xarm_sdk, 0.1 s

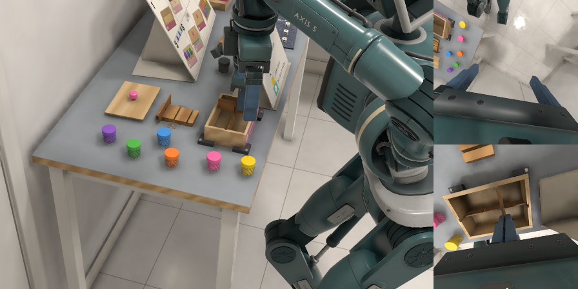R 295 -251 67, 1 0 -100, -31 -95 -1, 2. L 352 223 440, 0 0 -100, 0 100 0, 110. Base. Camera 470 1058 1024, -7 -77 -64, -100 4 5
right.set_servo_cartesian([295.2, -250.8, 67.4, -179.7, -0.4, -18.2])
right.set_gripper_position(15)
left.set_servo_cartesian([352.0, 223.3, 440.3, -180.0, 0.0, -179.9])
left.set_gripper_position(850)
base.move(0.0, 0.0, 0.0)

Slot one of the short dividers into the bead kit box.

right.set_servo_cartesian([295.2, -250.8, 53.4, -179.6, -0.4, -18.2])
right.set_gripper_position(0)
base.move(-0.1, -0.1, 0.0)
